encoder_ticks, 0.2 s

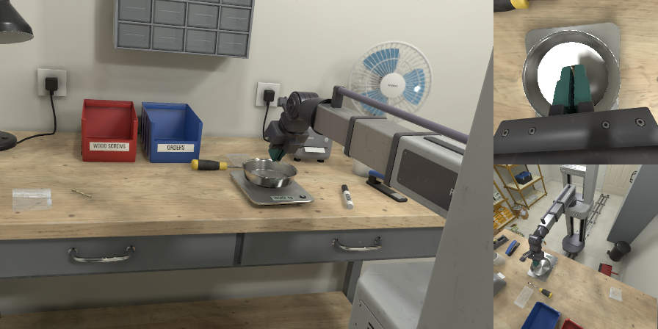R joints -9 116 116 1 -57 -2, 770 118 99, 53 10 -84, 18 -98 0, 3. Torso joints 683. Base. Camera -409 556 498, 90 -28 -33, -25 -96 11
1944,116,116,2061,1395,2027,3,683,0,0,2048

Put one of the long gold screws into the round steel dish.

1944,116,116,2061,1394,2027,0,682,0,0,2048
